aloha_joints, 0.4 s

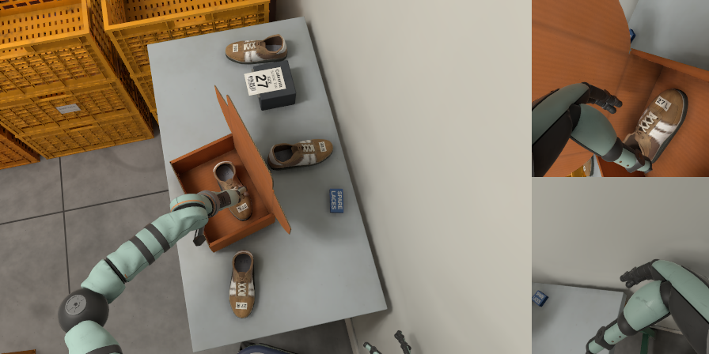R joints -19 15 -21 139 10 -77 138, 352 -172 146, 65 61 -46, 45 -79 -42, 81, tips 13 -10 103, 18 89 104, 3 90 105. L joints 54 59 -61 80 84 -44 -18, 592 295 133, 28 26 -92, -58 81 5, 76, tips 12 5 104, 18 -83 106, 3 -83 105. Torso joints 329. Base. Camera 323 105 1266, 30 9 -95, 27 -96 0
[0.944, 1.029, -1.062, 1.396, 1.470, -0.767, -0.320, 0.94, 0.012, 0.005, 0.104, 0.018, -0.083, 0.106, 0.003, -0.083, 0.105, -0.328, 0.256, -0.375, 2.434, 0.168, -1.351, 2.415, 1.00, 0.013, -0.010, 0.103, 0.018, 0.089, 0.104, 0.003, 0.090, 0.105, 0.329, 0.000, 0.000, 0.000]

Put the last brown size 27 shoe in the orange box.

[0.860, 1.206, -1.059, 1.768, 1.489, -0.807, -0.225, 0.94, 0.012, 0.005, 0.104, 0.018, -0.083, 0.106, 0.003, -0.083, 0.105, -0.326, 0.254, -0.375, 2.433, 0.168, -1.353, 2.415, 1.00, 0.013, -0.010, 0.103, 0.018, 0.089, 0.104, 0.003, 0.090, 0.105, 0.329, 0.000, 0.000, 0.000]
